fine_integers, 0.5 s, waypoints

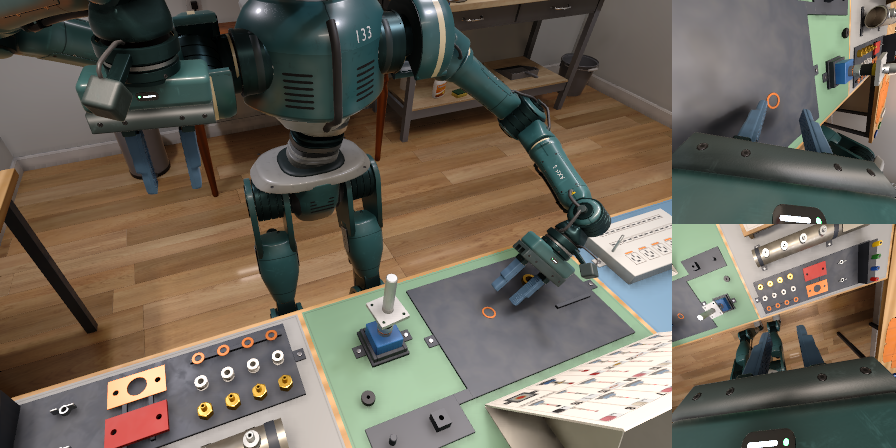R 402 -286 1268, -1 -5 -100, -7 -100 5, 36. L 439 268 865, 6 -70 -71, -45 -65 61, 46. Base. Camera 812 -243 1539, -69 25 -68, 34 94 0
40228,-28574,126755,30889,-1112,-77,3555,43873,26773,86490,23200,-5200,2892,4626,0,0,0

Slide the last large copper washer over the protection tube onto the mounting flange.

40220,-28569,126761,30889,-1112,-75,3555,43901,25672,86499,22035,-11547,6575,4626,-9,-3,0
